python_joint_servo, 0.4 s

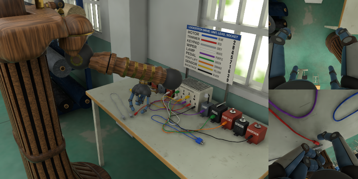R joints 40 73 -107 105 88 -94 -130, 495 -154 823, -40 -14 -91, -86 -30 42, 0, tips 0 33 125, 33 0 178, -1 -29 69, -33 0 178. L joints 107 95 -77 115 101 -100 142, 400 650 1162, 0 0 -100, 67 -74 0, 195, tips 0 110 179, 110 0 179, 0 -110 179, -110 0 179. Torso joints 341. Base. Camera -351 -1149 1640, 57 69 -45, 77 -64 -2
right.servo_j([0.692, 1.280, -1.875, 1.838, 1.534, -1.645, -2.267])
right.gripper.move(0.000)
right.move_thumb(0.000, 0.033, 0.125)
right.move_index(0.033, 0.000, 0.178)
right.move_middle(-0.001, -0.029, 0.069)
right.move_ring(-0.033, 0.000, 0.178)
left.servo_j([1.868, 1.659, -1.335, 2.013, 1.756, -1.739, 2.479])
left.gripper.move(0.195)
left.move_thumb(0.000, 0.110, 0.179)
left.move_index(0.110, 0.000, 0.179)
left.move_middle(0.000, -0.110, 0.179)
left.move_ring(-0.110, 0.000, 0.179)
torso.move(0.341)
base.move(0.000, 0.000, 0.000)

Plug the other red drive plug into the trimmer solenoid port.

right.servo_j([0.691, 1.278, -1.876, 1.837, 1.532, -1.643, -2.267])
right.move_thumb(0.000, 0.033, 0.123)
right.move_index(0.012, 0.000, 0.167)
right.move_middle(0.001, -0.026, 0.059)
right.move_ring(-0.013, 0.000, 0.167)
